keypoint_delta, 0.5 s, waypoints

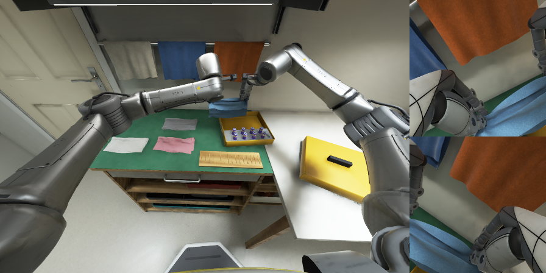R 189 356 615, -11 99 10, -4 -10 99, 0, tips 18 49 132, 21 62 137, 6 59 135, -11 53 132. L 40 356 606, 9 99 11, 7 11 -99, 0, tips 18 -47 133, 26 -59 136, 7 -57 136, -12 -51 132. Base. Head -4 45. Camera 564, 0 72 70, 100 0 0

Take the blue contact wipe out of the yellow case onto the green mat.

R500499499t503526487i501476490m499491496r500501500 L499499499t501488496i497512495m499506497r500500500 B511641479
